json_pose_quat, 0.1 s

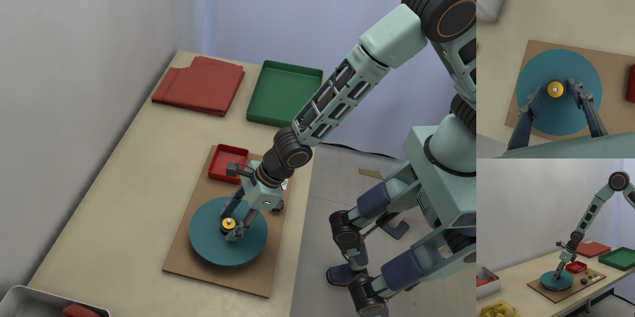R 595 77 85, 43 5 -90, 13 -99 0, 56. Base. Camera 664 577 900, -10 -65 -75, -99 10 5
{"arm": {"position": [0.595, 0.077, 0.085], "rotation": [0.013, -0.973, -0.064, -0.222], "gripper": 0.056}, "base": [0.000, 0.000, 0.000]}

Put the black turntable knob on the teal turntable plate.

{"arm": {"position": [0.594, 0.077, 0.087]}}
